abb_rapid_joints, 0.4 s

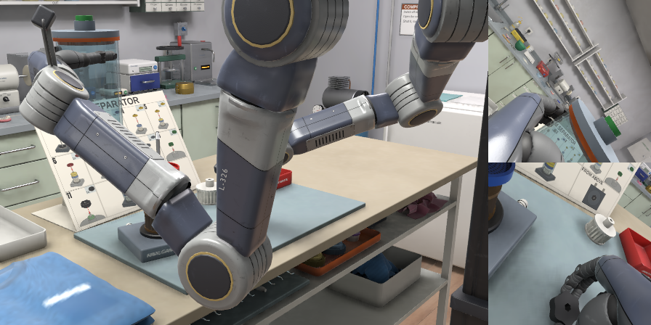R joints 46 51 -108 82 12 -63 85, 523 -192 30, 0 0 -100, 94 -34 0, 35, tips 15 20 124, 24 70 125, 6 70 125, -10 43 56, -22 41 51. L joints 14 18 4 104 70 -55 40, 564 153 428, 34 -93 11, -94 -35 0, 94, tips 15 8 124, 20 -101 125, 3 -102 126, -13 -101 122, -28 -103 103. Torso joints 735. Base. Camera -280 663 515, 65 -70 -28, -73 -68 0
T_ROB_R: MoveAbsJ [45.9,51.5,-107.8,82.3,12.4,-62.9,85.1], vmax, fine, tool0;
T_ROB_R: g_MoveTo 34.8;
T_ROB_R: Set_thumb [15.0,20.0,124.4];
T_ROB_R: Set_index [24.1,69.9,125.4];
T_ROB_R: Set_middle [6.2,69.6,125.0];
T_ROB_R: Set_ring [-10.0,43.0,55.8];
T_ROB_R: Set_little [-21.8,41.4,50.7];
T_ROB_L: MoveAbsJ [13.6,18.2,4.4,104.1,70.4,-54.7,39.9], vmax, fine, tool0;
T_ROB_L: g_MoveTo 93.9;
T_ROB_L: Set_thumb [14.6,7.5,124.3];
T_ROB_L: Set_index [20.1,-100.9,125.5];
T_ROB_L: Set_middle [3.4,-101.9,125.8];
T_ROB_L: Set_ring [-12.9,-101.4,121.7];
T_ROB_L: Set_little [-28.0,-103.2,102.9];
Set_torso [734.8];
Set_base [0.0,0.0,0.0];

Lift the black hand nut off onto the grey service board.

T_ROB_R: MoveAbsJ [46.0,51.5,-107.8,82.4,12.3,-62.9,85.2], vmax, fine, tool0;
T_ROB_R: g_MoveTo 19.7;
T_ROB_R: Set_thumb [16.0,32.8,122.3];
T_ROB_R: Set_index [23.0,61.8,123.5];
T_ROB_R: Set_middle [6.2,65.5,123.9];
T_ROB_R: Set_ring [-10.4,42.6,55.8];
T_ROB_R: Set_little [-21.3,41.1,51.0];
T_ROB_L: MoveAbsJ [16.1,18.6,5.9,103.4,73.2,-58.0,38.2], vmax, fine, tool0;
T_ROB_L: g_MoveTo 79.3;
T_ROB_L: Set_thumb [17.1,-29.5,126.2];
T_ROB_L: Set_index [20.3,-82.1,128.4];
T_ROB_L: Set_middle [4.7,-90.0,126.2];
T_ROB_L: Set_ring [-12.1,-95.4,122.6];
T_ROB_L: Set_little [-27.6,-103.8,102.7];
Set_base [-0.1,0.0,0.0];
